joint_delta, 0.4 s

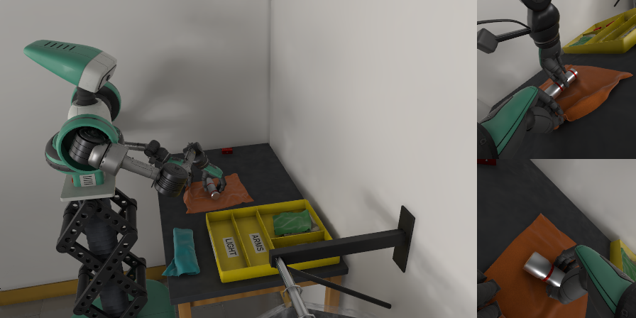R joints 63 13 -89 87 34 -74 74, 455 76 29, -14 -1 -99, 98 12 -14, 38, tips 15 21 125, 21 73 126, 4 74 125, -13 74 122, -28 71 109. L joints -26 36 -14 131 11 -40 25, 354 143 27, 22 -21 -95, -94 23 -27, 0, tips 15 -42 125, 21 -55 126, 3 -49 126, -13 -47 121, -28 -49 109. Torso joints 345. Base. Camera 246 -1619 1069, 17 87 -47, 98 -20 -3

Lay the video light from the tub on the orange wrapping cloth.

R499499500497499502500503t500498500i500502500m500502500r500501500l500502500 L500500500500500500500501t502478491i499512495m501508496r500500500l500500500 B500500500
